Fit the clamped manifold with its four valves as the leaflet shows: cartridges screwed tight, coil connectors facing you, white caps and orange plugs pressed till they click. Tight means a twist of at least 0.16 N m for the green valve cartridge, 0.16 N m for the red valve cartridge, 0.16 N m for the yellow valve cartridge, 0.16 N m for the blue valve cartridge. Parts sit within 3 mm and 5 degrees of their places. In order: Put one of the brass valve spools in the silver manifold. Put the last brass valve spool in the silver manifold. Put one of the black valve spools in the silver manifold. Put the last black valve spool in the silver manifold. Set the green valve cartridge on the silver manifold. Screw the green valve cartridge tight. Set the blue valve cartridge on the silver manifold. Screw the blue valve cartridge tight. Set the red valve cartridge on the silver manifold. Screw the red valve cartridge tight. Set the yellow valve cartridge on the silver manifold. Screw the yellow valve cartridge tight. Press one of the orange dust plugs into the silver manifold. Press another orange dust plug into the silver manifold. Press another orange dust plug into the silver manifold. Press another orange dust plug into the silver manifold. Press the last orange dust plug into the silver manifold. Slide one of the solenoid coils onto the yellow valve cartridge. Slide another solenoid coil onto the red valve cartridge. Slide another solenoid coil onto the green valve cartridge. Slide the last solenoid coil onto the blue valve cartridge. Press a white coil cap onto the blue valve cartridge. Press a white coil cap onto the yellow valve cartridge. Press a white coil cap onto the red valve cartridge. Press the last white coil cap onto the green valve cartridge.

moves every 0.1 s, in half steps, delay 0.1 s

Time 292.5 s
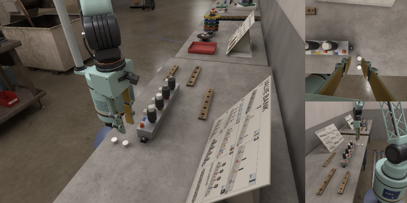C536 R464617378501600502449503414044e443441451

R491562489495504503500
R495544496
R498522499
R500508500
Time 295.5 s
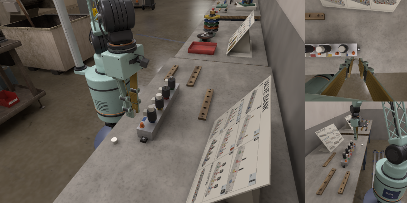C536 R476605394499600498447498415023e446433470

R573470602
R574480605
R574486605
R574494605
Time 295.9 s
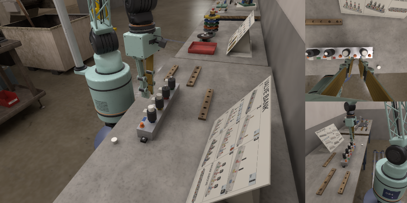C536 R489600413498600498447497415023e449429482

R574500605
R567506594
R555510580
R538520554
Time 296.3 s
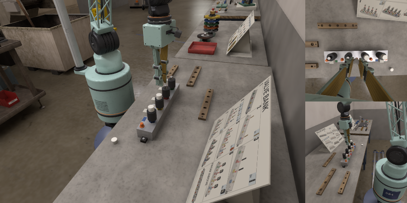C536 R504600433498600497447497415023e453427493

R522524532
R508520513
hold
R500500500
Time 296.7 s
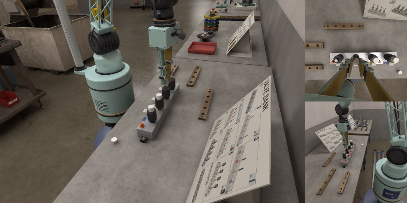C536 R508604439500600500447500415023e457428493

hold
hold
R500504500
R500510500
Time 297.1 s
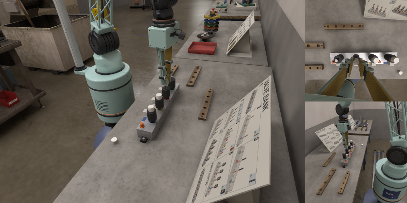C536 R508603439500600500447500415023e456428493

R500514500
R500518500
R500522500
R500524500
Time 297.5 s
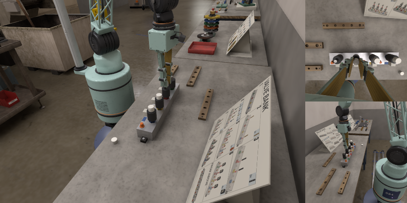C536 R508607439500600500447500415023e458428491

R500522500
R500516500
R500512500498500499500
R501510498
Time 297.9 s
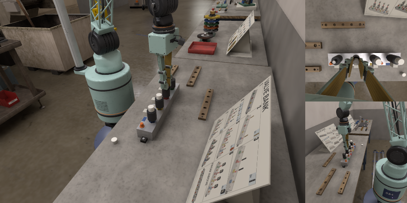C536 R508609439500600500447500415023e460429489

R500504500
R501498498
R500496500
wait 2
R500500500
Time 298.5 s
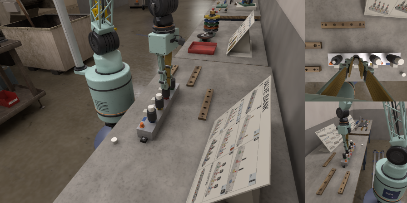C536 R508609439500600500447500415023e460429489

hold
hold
hold
R500500500500500500521
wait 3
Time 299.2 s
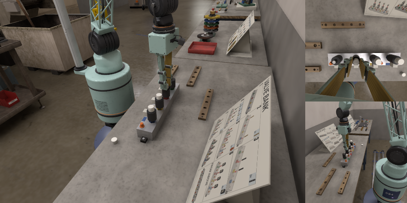C536 R508609439500600500447500415036e460429489

R500490500
R499466497
R486450485
R456456453
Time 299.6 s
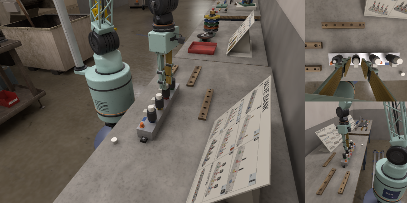C536 R508607439500600500447500415044e458428491

R428476423
R410492407
R406500406
R404504403
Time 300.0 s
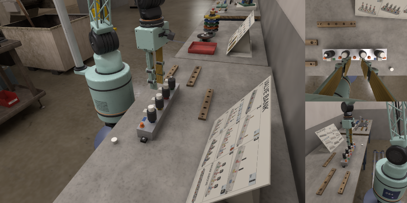C536 R495600426502600501448501415044e449427490

R406510406
R406516404
R406522404
R408532406
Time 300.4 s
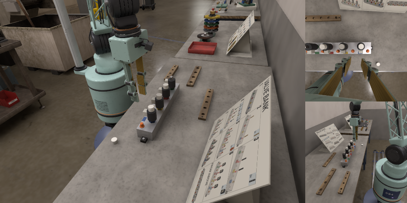C536 R476602406503600502448503415044e443429478

R410546411
R417564418
R430578430
R451586449
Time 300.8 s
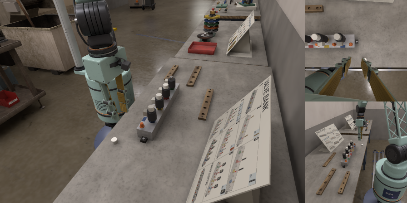C536 R457610388502600502448503415044e438436461

R470582470
R485566487
R493544496
R498522499
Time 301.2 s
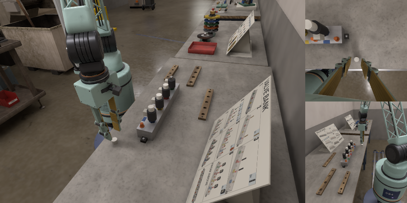C536 R450627381501600502447502415044e437444445

hold
R500500500
hold
R500508500
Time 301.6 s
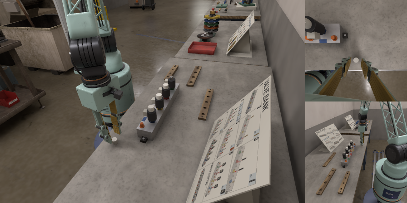C536 R450629381500600500447500415044e438445443

R500524500
R500536500
R502534501
R502524501
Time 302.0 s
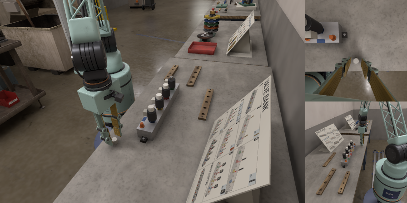C536 R450633381500600500447500415044e438447440

hold
hold
hold
hold
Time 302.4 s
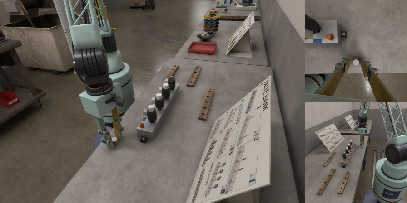C536 R450637381500600500447500415044e439449438

R500500500500500500460
R500500500500500500460
R500500500500500500460
hold
R500500500500500500467
hold
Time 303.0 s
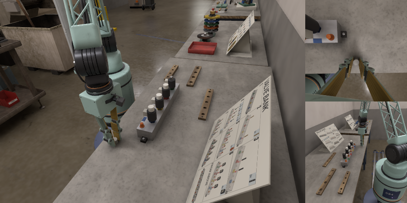C536 R450636381500600500447500415024e439449438

R500492500
R500470500
R505440506
R514412517
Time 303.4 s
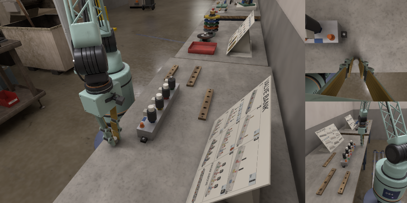C536 R450634381500600499447500415024e439447440

R528402532
R543404551
R556418568504500501500
R567434582
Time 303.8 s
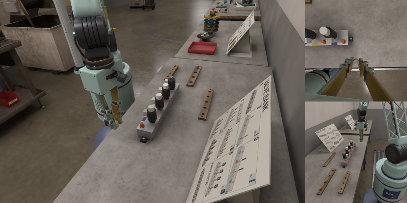C536 R455615387500600498447498415024e439437459

R575448588
R578462593
R579472596
R580480598
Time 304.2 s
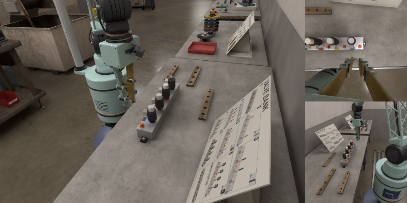C536 R470603404498600498447497415024e443429478

R582486599
R582492599
R582496599
R582498601
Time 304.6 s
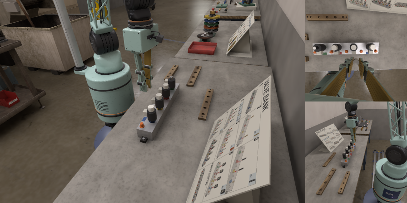C536 R487599424498600497447497415024e447426491

R582500601
R582502601
R577506595
R568510584
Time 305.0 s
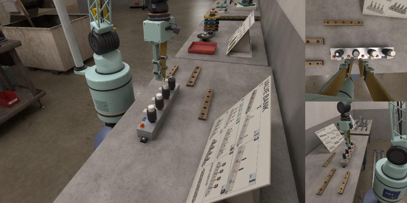C536 R504599444497600497447496415024e451425501

R554516567
R535522542
R518522522
R508514509
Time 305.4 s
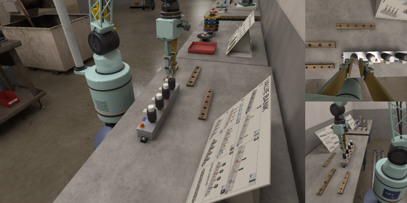C536 R517602459498600498447498415024e458426503

hold
hold
hold
R500504500
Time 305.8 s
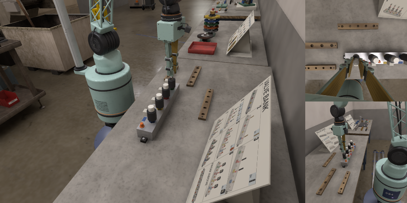C536 R517603459500600500447500415024e458426502

R499510502
R499516502
R498518499
R498520499
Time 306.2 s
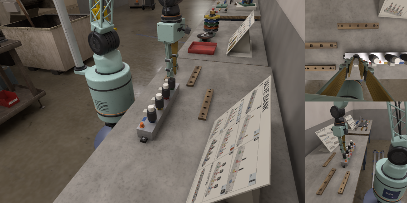C536 R517605459500600500447500415024e460427501

R500524500
R500522500
R500516500
R500512500
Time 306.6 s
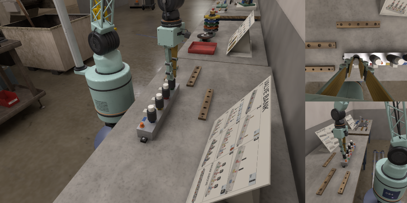C536 R517609459500600500447500415024e463428499

hold
R501504498
R501498498
hold
hold
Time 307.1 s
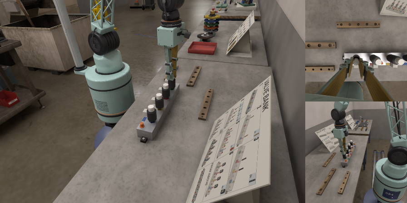C536 R517609459500600500447500415024e463428499

R500498500500500500526
hold
hold
R501498498
hold
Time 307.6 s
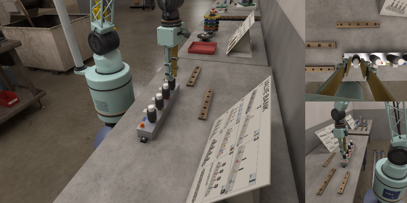C536 R517609459500600500447500415049e463428499

hold
R500496500
R500476500
R499450502
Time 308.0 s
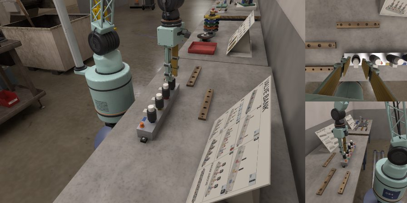C536 R517609459500600500447500415050e462428499

R497420503
R495402503
R486400506
R476418509
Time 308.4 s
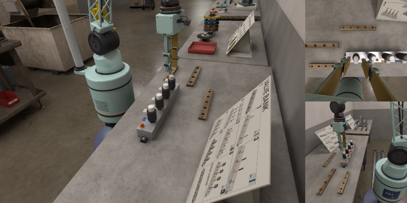C536 R516591460501600500447500415050e446422511

R471450512
R469478513
R481496509
hold
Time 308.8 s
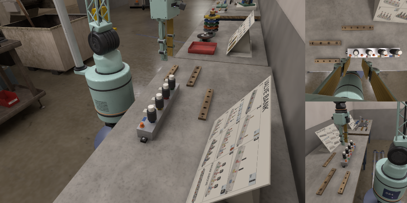C536 R511582462501600500447500415050e438421517

hold
hold
hold
hold
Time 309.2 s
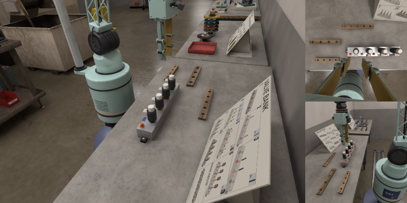C536 R510581462500600500447500415050e438421517

hold
hold
hold
hold
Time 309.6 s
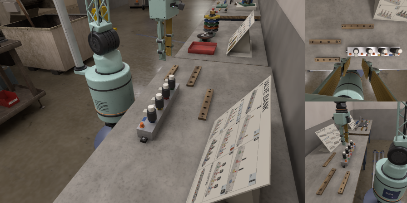C536 R510582462500600500447500415050e438421517

hold
hold
hold
hold
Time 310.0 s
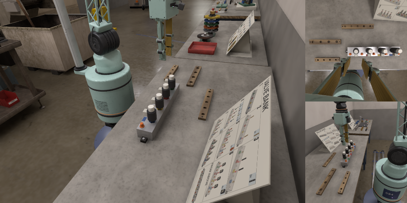C536 R510582462500600500447500415050e438421517

done
